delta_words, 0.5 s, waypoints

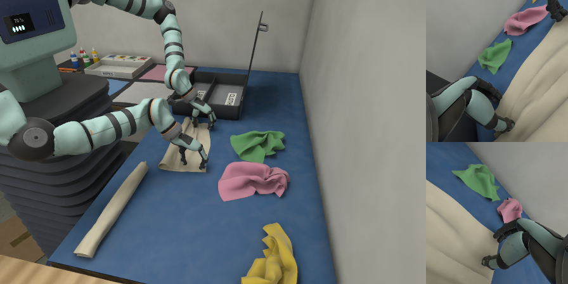R -63 509 601, 1 100 -1, 97 -1 -24, 41, tips 12 13 105, 18 66 105, 3 67 106. L -35 511 826, 2 100 0, -98 2 22, 43, tips 13 -4 105, 18 -59 106, 3 -59 106. Base. Camera 527, 0 58 81, 100 0 0

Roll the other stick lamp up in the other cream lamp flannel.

R down 3 open 1t500500500i500500500m500500500 L down 4 near 1 tipleft 1 close 19t500490500i500503499m501502499 B500500500
